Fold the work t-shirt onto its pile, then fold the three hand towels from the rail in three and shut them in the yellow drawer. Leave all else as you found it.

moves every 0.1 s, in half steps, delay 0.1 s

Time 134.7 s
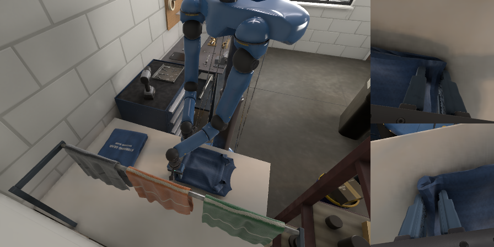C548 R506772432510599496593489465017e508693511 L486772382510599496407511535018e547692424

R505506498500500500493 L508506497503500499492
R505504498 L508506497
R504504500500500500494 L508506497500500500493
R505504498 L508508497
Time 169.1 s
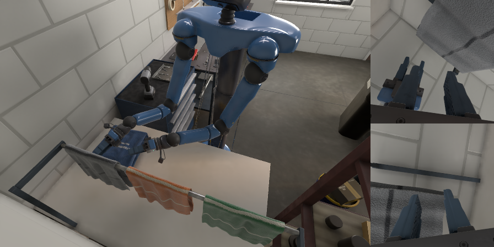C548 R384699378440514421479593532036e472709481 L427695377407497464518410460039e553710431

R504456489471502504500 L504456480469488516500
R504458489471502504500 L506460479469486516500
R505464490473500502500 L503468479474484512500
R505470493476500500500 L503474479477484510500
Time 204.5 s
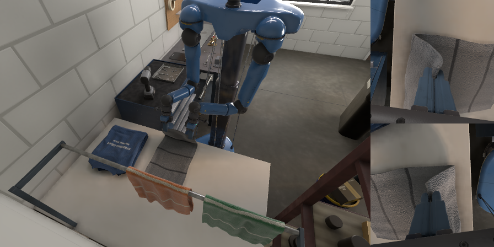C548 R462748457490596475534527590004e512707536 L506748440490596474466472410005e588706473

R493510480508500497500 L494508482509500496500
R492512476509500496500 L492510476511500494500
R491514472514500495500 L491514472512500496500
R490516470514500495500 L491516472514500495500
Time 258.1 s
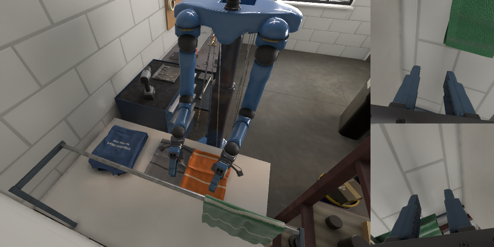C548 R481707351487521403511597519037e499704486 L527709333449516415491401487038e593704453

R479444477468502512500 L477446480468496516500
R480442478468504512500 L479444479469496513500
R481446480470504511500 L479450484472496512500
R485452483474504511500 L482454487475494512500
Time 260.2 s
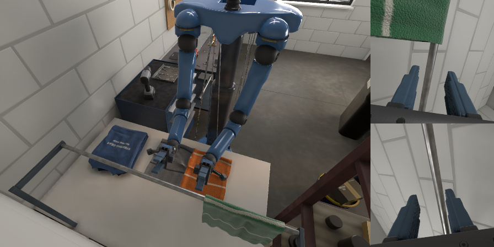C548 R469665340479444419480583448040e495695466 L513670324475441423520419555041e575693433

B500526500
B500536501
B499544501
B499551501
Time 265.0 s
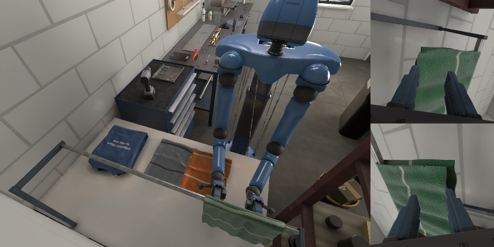C548 R531713317480444419481583448040e556742444 L575717302475442423520419555041e636740412

hold
hold
hold
R494500492 L494498492
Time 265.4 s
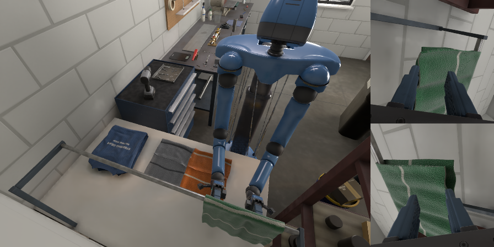C548 R531713318480444419481583448040e556742444 L575717302475441423520419555041e636740412

R489498481 L489494481
R482498471 L484492472
R479498466 L481490465
R479494466 L481488465
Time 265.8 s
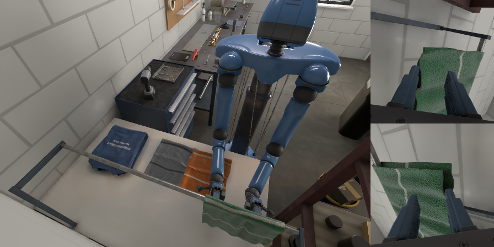C548 R529713314480444419481583447040e555739440 L573716299475441423520419555041e633737408

R482492471500500500497 L483486470500500500497
R487492477 L488486479
R492490484 L492484484
R495486489 L497484488
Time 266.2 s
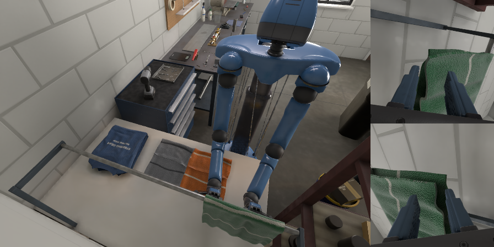C548 R525711307480444420481583447037e552733431 L569713292476441423520419555040e628729400

R496486493 L498484492
R499484494 L499486494
R499482494500500500497 L497486495500500500497
R497484495 L496486493
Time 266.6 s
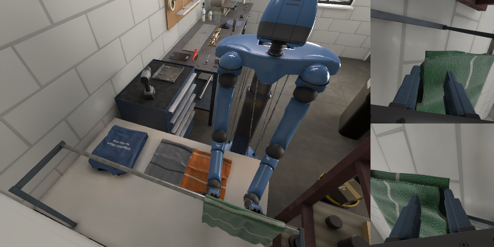C548 R524708305480444419481583447037e551732430 L568710290476441423520419555038e628728399

R497486495500500500497 L496486493500500500497
R498490496 L498488492
R498492496500500500490 L498492492500500500490
R498498496 L497498495
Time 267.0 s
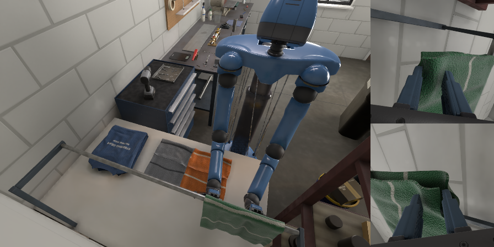C548 R523705304480444419481583447025e551731429 L568707288476441423520419555025e627726397

R500504496500500500490 L498504496500500500490
R500508496 L498508496
R498506496500500500493 L498506496500500500493
R499504498500500500493 L498506496500500500493
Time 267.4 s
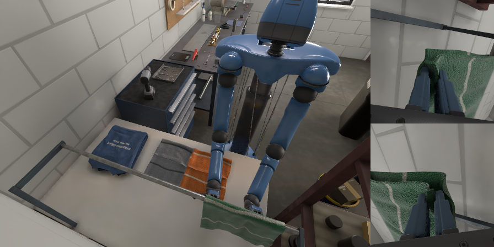C548 R523706303480444419481583447013e551730428 L567708287475441423520419555014e626725396

R499502498 L499504498500500500495
L500500500500500500495
R500502500
L500500500
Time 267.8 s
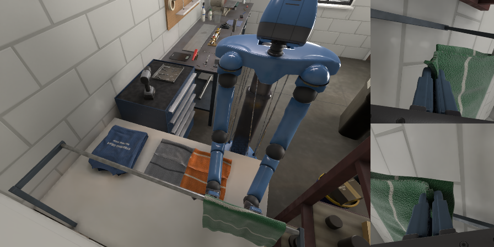C548 R523707302480444420481583447009e551729427 L567709286476441423520419555007e625723395

L500500500
hold
hold
hold
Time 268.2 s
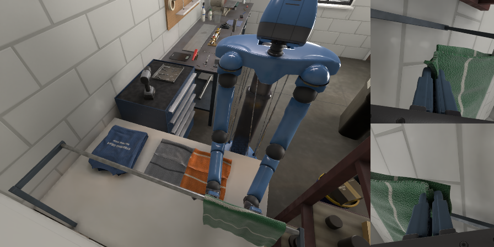C548 R523707302480444419481583447009e551729427 L567709286476441423520419555007e625723395

hold
hold
hold
R501498502 L501498502
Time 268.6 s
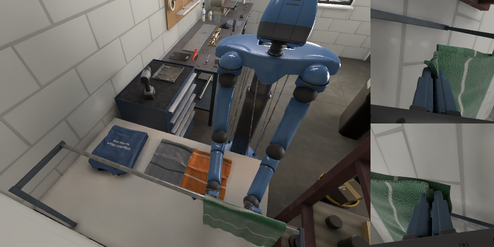C548 R523707302480444419481583447009e551729427 L567709286476441423520419555007e625723395

hold
hold
hold
hold
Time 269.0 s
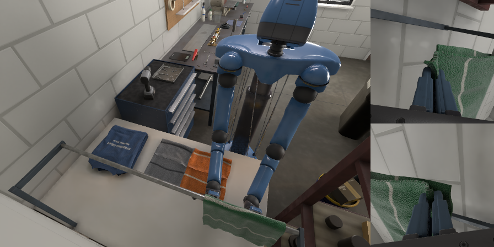C548 R523707302480444419481583447009e551729427 L567709286475441423520419555007e626724395

hold
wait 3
R503498510502500499500 L504498509502502499500
R505496520504498498500 L508496516501506497500
R507490528504498500500 L510492526503510496500
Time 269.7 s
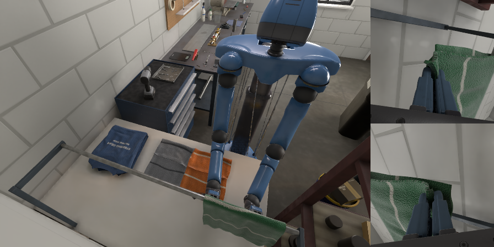C548 R523707303480445419481584448009e551730428 L567709287474442423520419554007e626725397

R508486534506498499500 L512484530504512494500
R509482538508498498500 L514480533505512491500
R509478538510498497500 L515478535506512490500
R509476538512498497500 L515476535510512488500
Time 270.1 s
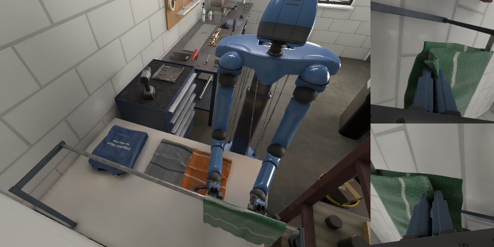C548 R525703312481451415484587454009e553739440 L570705295463447424520415549007e636737407

R509476536512498497500 L515472535510510488500
R509472533512498497500 L514468533510508488500
R509470531512498497500 L511466528510508488500
R509470527512498497500 L510464526511506490500
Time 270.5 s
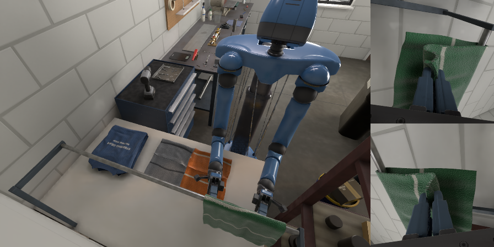C548 R527698319481459411486591461009e554743446 L573699301454456422516410541007e640742412

R508468525512498497500 L511466523512502492500
R506470522511500495500 L511466522511500495500
R505474520509500496500 L509468518510498497500
R503476516507500496500 L505476515508498498500
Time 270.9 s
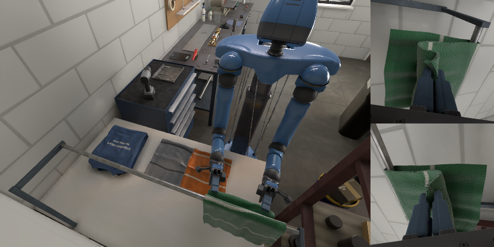C548 R529691324480467408490594469009e555745449 L576692306451466420511406533007e642744415

R503482510505500497500 L505482511506498499500
R502490504 L503490505
R501496502
hold
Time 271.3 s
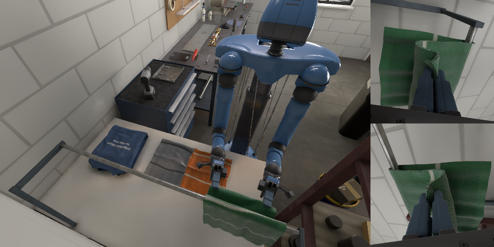C548 R529688326480471406491596472009e555745449 L576688308452469418510405530007e642744416

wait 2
R498496501 L500494500
R500488500e499488498 L500486500e499488498
R500476500e500478500 L501478502e500478500
R501468502e500468500 L501470502e501468502
